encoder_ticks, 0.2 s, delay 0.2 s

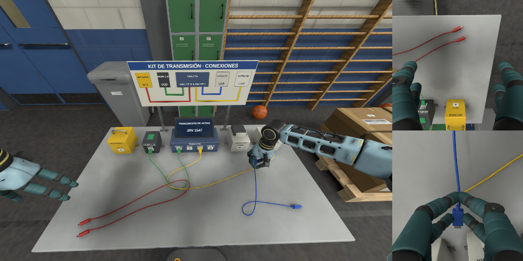R joints 84 58 -103 96 84 -73 -35, 474 -297 80, -2 -2 -100, 26 97 -2, 0, tips 19 -3 131, 19 6 132, -19 14 131, -19 -13 131. L joints 91 113 -80 131 97 -98 -71, 286 428 254, 0 0 -100, 0 100 0, 112, tips 19 66 131, 19 -66 131, -19 -66 131, -19 66 131. Torso joints 736. Base. Camera 134 -1 639, 71 -1 -70, -1 -100 0
3001,2710,871,3145,3006,1216,1645,0,19,-3,131,19,6,132,-19,14,131,-19,-13,131,3086,3329,1136,3544,3147,929,1241,112,19,66,131,19,-66,131,-19,-66,131,-19,66,131,736,0,0,2048

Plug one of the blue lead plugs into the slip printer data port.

2975,2519,865,2909,3047,1246,1430,0,19,25,112,19,-34,99,-19,-26,103,-19,26,103,3088,3330,1138,3544,3150,926,1241,112,19,66,131,19,-66,131,-19,-66,131,-19,66,131,734,0,0,2048
